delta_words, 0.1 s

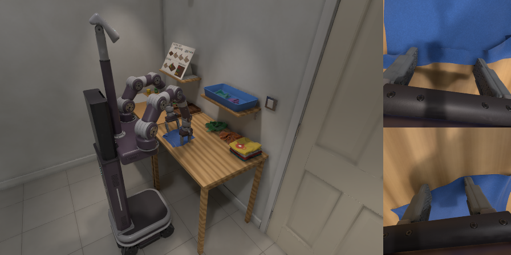R -29 938 1384, -4 100 4, -84 -1 -54, 56. L -137 934 1568, 19 94 -29, -84 0 -54, 94. Base. Camera 951, 1 50 86, 100 -2 0

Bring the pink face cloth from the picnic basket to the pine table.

R down 6 near 1 tipaway 0 close 1 L left 3 down 2 away 5 tipaway 0 B500500500
